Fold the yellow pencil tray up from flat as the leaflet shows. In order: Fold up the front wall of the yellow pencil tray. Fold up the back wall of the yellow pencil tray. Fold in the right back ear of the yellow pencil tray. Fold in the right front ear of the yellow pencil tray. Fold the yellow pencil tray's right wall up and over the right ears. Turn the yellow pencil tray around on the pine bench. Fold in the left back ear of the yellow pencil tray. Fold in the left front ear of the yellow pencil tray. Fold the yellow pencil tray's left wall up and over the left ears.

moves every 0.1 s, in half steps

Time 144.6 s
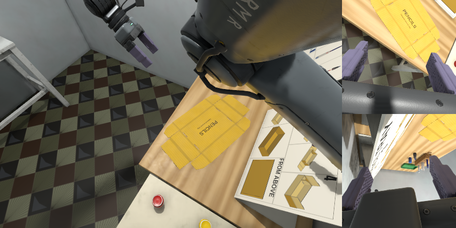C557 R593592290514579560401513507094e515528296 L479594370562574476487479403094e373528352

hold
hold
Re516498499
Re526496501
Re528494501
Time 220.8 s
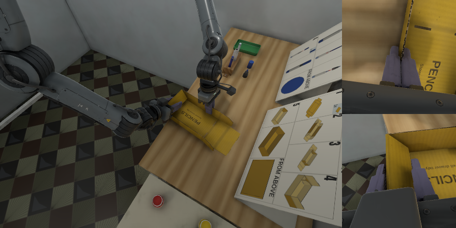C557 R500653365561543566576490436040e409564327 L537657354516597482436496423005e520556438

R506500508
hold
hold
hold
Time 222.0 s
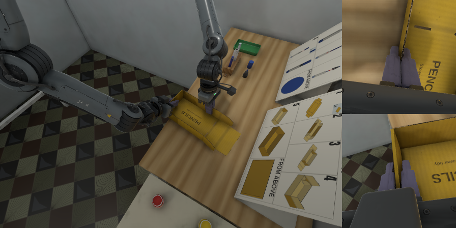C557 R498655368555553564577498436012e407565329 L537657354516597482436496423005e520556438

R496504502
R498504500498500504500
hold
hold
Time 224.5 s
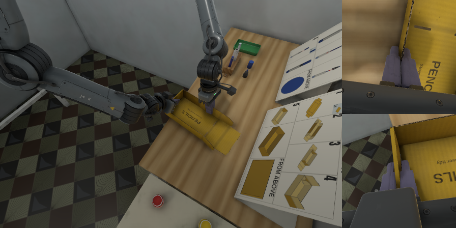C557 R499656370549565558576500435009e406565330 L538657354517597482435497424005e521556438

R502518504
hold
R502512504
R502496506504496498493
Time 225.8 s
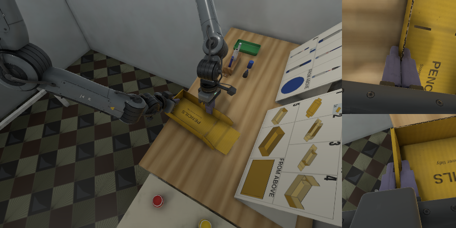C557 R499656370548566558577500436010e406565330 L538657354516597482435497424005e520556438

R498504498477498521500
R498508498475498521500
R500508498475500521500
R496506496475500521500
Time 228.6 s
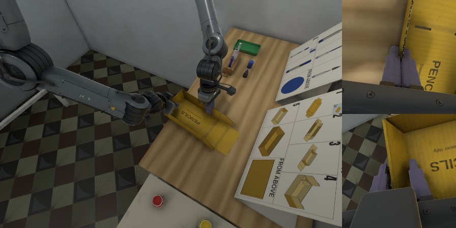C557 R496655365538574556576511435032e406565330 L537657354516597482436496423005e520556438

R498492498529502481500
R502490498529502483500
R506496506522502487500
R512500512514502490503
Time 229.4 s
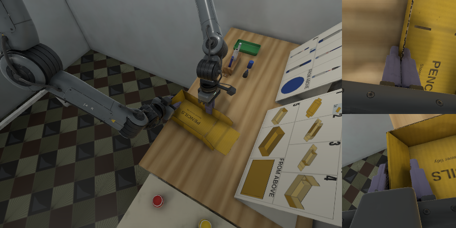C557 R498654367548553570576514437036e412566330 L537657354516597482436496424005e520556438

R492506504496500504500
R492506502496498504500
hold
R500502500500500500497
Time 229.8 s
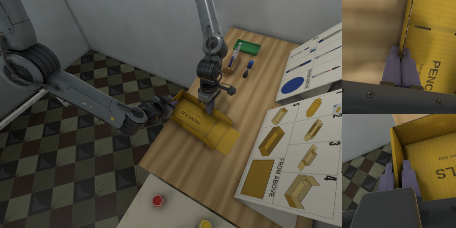C557 R497654368547556569576514437014e411566330 L537657354516597482436496423005e520556438

hold
R498500502500500502493
hold
hold
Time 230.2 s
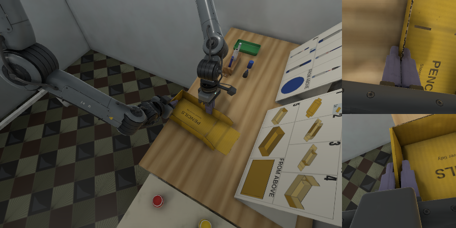C557 R497654368548556568576513436011e409566330 L537657354516597482436496423005e520556438

R500502502496498506497
R502502504490498510500
R502502504
R504502506
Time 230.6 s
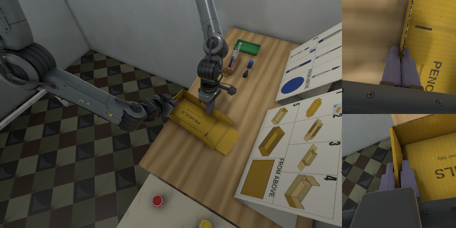C557 R497654368547560565576511435011e408565331 L538657354515597482436496423005e520556438

R510500514500498506500
R517500519500498506509
R521500525
R525498525502496502509
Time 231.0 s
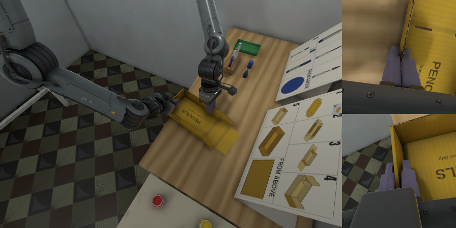C557 R499655371546562564575512435013e409566332 L538657354516597482435497424006e521556438

R519496519502496500500
R514496512502496500509
hold
hold
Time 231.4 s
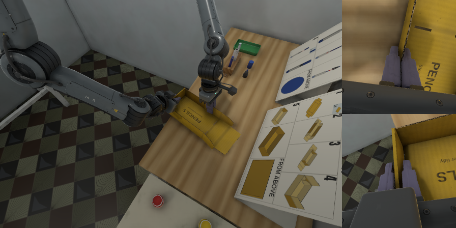C557 R500655372545562564575513435015e410566333 L539657355516597483434498425006e521556438

R506496500
R502496494
R498498490500498496500
R498498492498500494500
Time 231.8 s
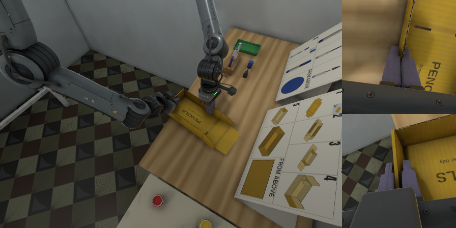C557 R499654371545562564576511436014e409566332 L538657354516597482435497424006e521556438

R500500496494500492500
R502500498492498490500
R504500500494498490497
R504500500494500492496
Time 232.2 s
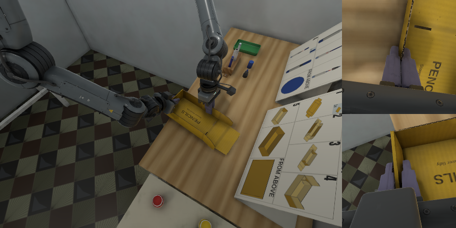C557 R499654370548562562576504436014e406566332 L537657354516597482435496424005e520556438

R506500506496500494509
R508500510
R514498514500500500497
R517498515
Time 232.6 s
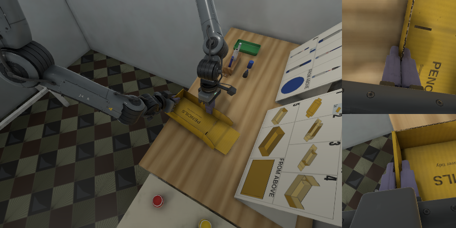C557 R500654371550562560576500435011e405566334 L538657354516597482435497424005e521556438

R517498517
R517498515502498500497
R516498511
hold
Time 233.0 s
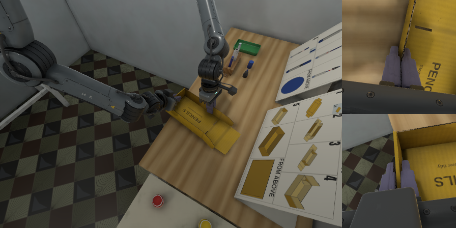C557 R501655373551562559576501435011e406566335 L539657355516597482434497425006e521556438

hold
R510498508500496498497
R512498508500496498509
hold
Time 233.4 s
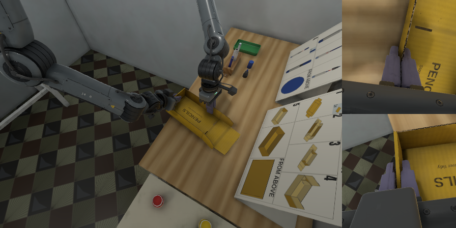C557 R501655373551562559576500435012e406566335 L539657354516597482434497425006e521556438

hold
R512502506
R510506506
R510508504
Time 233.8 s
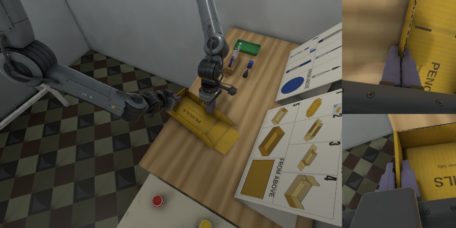C557 R501655373551562559576500435012e406566335 L538657354516597483434498425006e521556438

R508508504
R508508502
R506508500
hold
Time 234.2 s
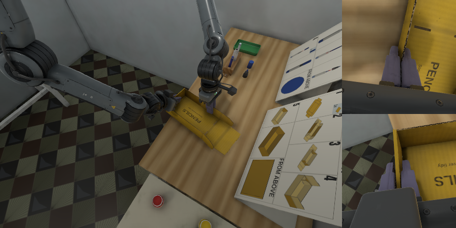C557 R501656373551563559576500435012e407566335 L538657354517597483434498425006e521556438

hold
R504508502506504504504 L496500498498504504500
R504508504510510508490 L500500502498510504500
R502508504508508506500 L502500504498506502500
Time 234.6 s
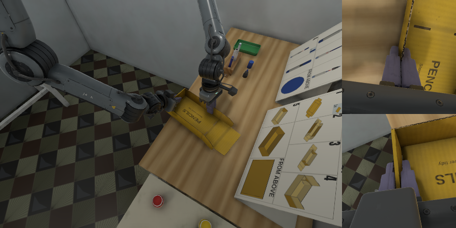C557 R501656373551563559573505432012e407567335 L539657354515597481431496428005e522555438

hold
hold
hold
hold
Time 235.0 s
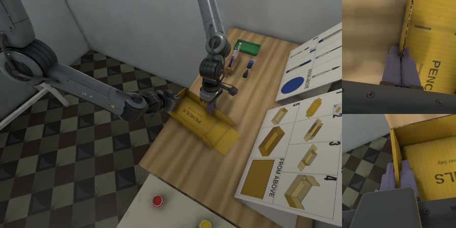C557 R502656373552563558572504431010e406567336 L539657354514597481431496428005e522555439

R500508504504500502495
hold
hold
R500510506506498502514
R500514508
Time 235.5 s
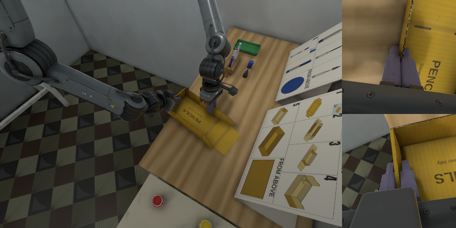C557 R501656373552563558572503431018e406567336 L539657354515597481431496428005e522555439

R502516510506498502492
hold
R504514510
hold
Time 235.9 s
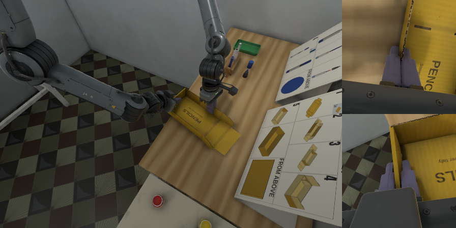C557 R501657373551564558572505431012e407567336 L539657354515597481431496428005e522555439

hold
hold
hold
R504512510506500498518
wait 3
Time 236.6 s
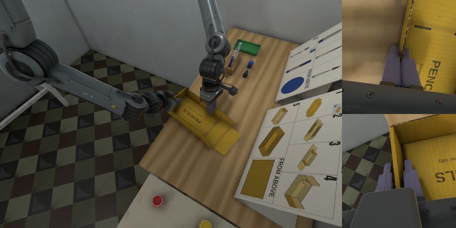C557 R501657373551564557572505431026e407567336 L539656354515597480431496428005e522555439

R502512510506498498500
hold
R502508508504498496506
R502500504502500496500
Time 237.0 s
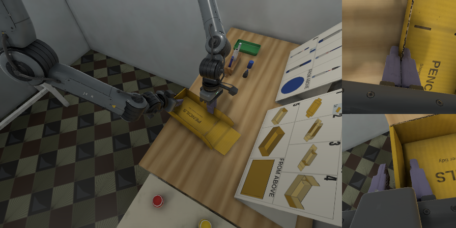C557 R501657373550565557572504431036e407567336 L539656354515597480431496428005e522555439

R500494500498500496504
R500488496496500494500
R500488494496500496500
R498492496
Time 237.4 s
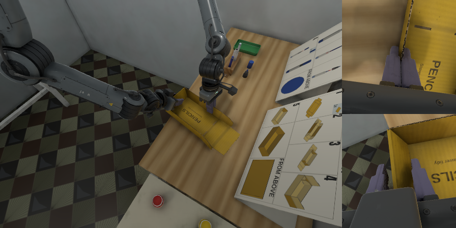C557 R501655372552566555572500431040e404566336 L538657355514597481431496428005e522556439

hold
R500500500
hold
hold
R498498498500500500530e494502508
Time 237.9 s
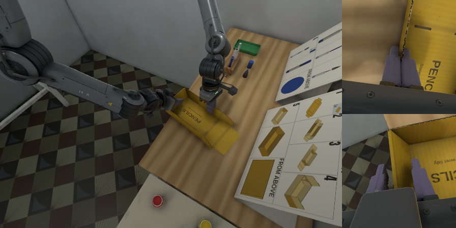C557 R501654372552566555572500431040e403566336 L539657355514597481431496428005e522556439

R494494496500500500540e488500504
R488488494500500500540e484496497
R484484489500500500540
R481478485500500500540
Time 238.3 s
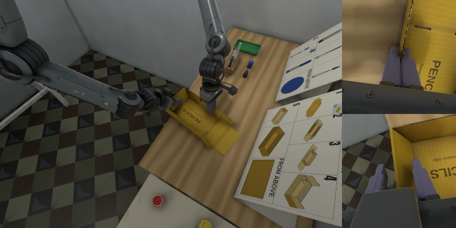C557 R499652370552565555572500431049e400566336 L539657355514597481431496428005e522556439

R479478485500500500540
R488486492500500500530
R498496498
hold
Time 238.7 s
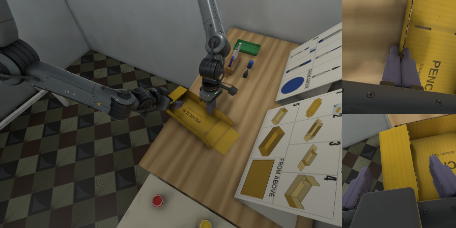C557 R496649368552566554572500431094e396564334 L539657355514597481431496428005e522556439

hold
hold
hold
R492488510
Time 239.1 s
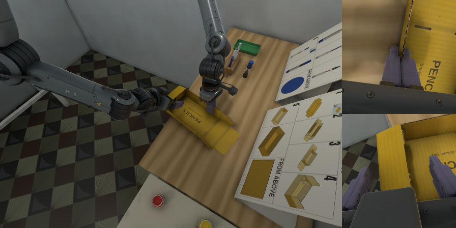C557 R496649368552565555572500431094e396564334 L539657355514597481431496428005e522556439

R485478521500500500486
R481480523
R485486521500500500466
R487488518
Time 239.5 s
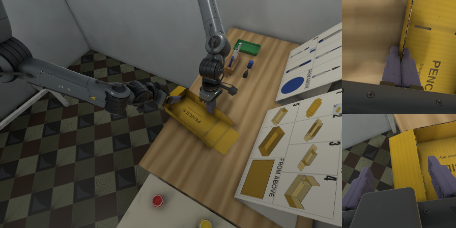C557 R493645372552566554572500431090e391563336 L539657355514597481431496428005e522556439

R487488518502500500460 L500500500
R487490520500500500472
R485496523500500500474
R485508523
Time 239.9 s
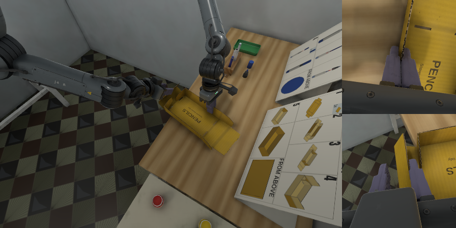C557 R490642377552566555572500431028e387562337 L539657355514597481431496428005e522556439

R487518518500500500490
R494524512
R500526506500500500494
R506520498
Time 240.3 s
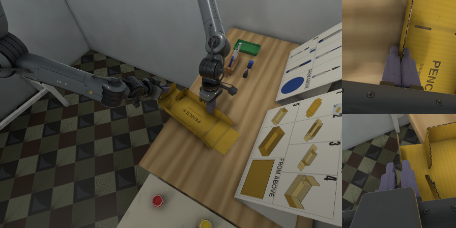C557 R488647380552565555572500431012e388563340 L539657355515597481431496428005e522556439

R508512496
R506506496
hold
R500502500
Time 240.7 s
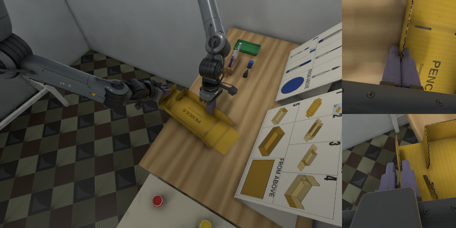C557 R489649379552565555572500431012e389563339 L539657355515597481431496428005e522556439

R500502500500500500488
R500500500
hold
hold
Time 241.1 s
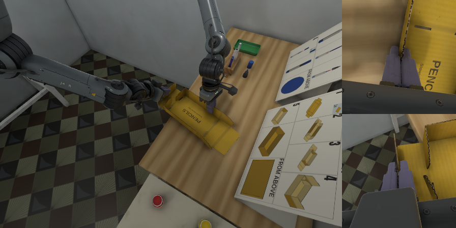C557 R489649379552565555572500431006e389563340 L539657355514597481431496428005e522556439

hold
hold
R502488498
R506476496
